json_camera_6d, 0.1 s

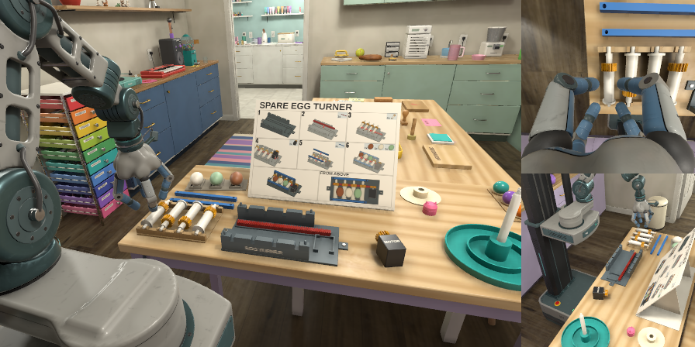R -291 66 816, 5 82 58, 53 47 -71, 48, tips 0 -34 158, 34 0 158, 0 33 158, -34 0 157. Base. Camera 493, -4 -89 -44
{"arm": {"position": [-0.291, 0.066, 0.816], "rotation": [0.845, -0.343, 0.411, 0.533, 0.465, -0.707], "gripper": 0.048, "thumb": [0.000, -0.034, 0.158], "index": [0.034, 0.000, 0.158], "middle": [0.000, 0.033, 0.158], "ring": [-0.034, 0.000, 0.157]}, "base": [0.000, 0.000, 0.000]}

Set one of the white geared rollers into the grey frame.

{"arm": {"position": [-0.289, 0.087, 0.828], "rotation": [0.849, -0.270, 0.455, 0.527, 0.361, -0.769], "gripper": 0.048, "thumb": [0.000, -0.034, 0.158], "index": [0.034, 0.000, 0.158], "middle": [0.000, 0.033, 0.158], "ring": [-0.033, 0.000, 0.157]}, "base": [0.000, 0.000, 0.000]}
